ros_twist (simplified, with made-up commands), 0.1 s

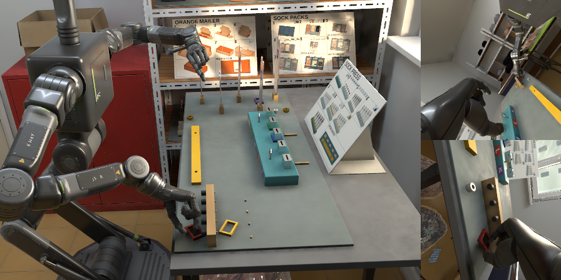R 386 -374 33, 30 -48 -82, 85 52 1, 10, tips 15 29 124, 15 64 125, 6 44 74, -10 40 66, -22 39 59. L 387 214 261, 39 -57 -73, 10 81 -58, 48, tips 15 -4 125, 15 -90 126, 6 -44 74, -10 -40 66, -21 -39 60. Base. Camera 521 -1270 807, -6 87 -48, 100 5 -4

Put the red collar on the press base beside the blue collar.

right_twist: {linear: {x: -0.003, y: -0.001, z: -0.028}, angular: {x: 0.02, y: 0.04, z: 0.04}}
right_gripper: {position: 0.004}
right_thumb: {thumb_x: 0.000, thumb_y: 0.000, thumb_z: 0.000}
right_index: {index_x: 0.000, index_y: -0.012, index_z: 0.000}
right_middle: {middle_x: 0.000, middle_y: 0.000, middle_z: 0.000}
right_ring: {ring_x: 0.000, ring_y: 0.000, ring_z: 0.000}
right_little: {little_x: 0.000, little_y: 0.000, little_z: 0.000}
left_twist: {linear: {x: 0.000, y: 0.000, z: 0.000}, angular: {x: 0.00, y: 0.00, z: 0.00}}
left_gripper: {position: 0.048}
left_thumb: {thumb_x: 0.000, thumb_y: 0.000, thumb_z: 0.000}
left_index: {index_x: 0.000, index_y: 0.000, index_z: 0.000}
left_middle: {middle_x: 0.000, middle_y: 0.000, middle_z: 0.000}
left_ring: {ring_x: 0.000, ring_y: 0.000, ring_z: 0.000}
left_little: {little_x: 0.000, little_y: 0.000, little_z: 0.000}
cmd_vel: {linear: {x: 0.000, y: 0.000}, angular: {z: 0.00}}
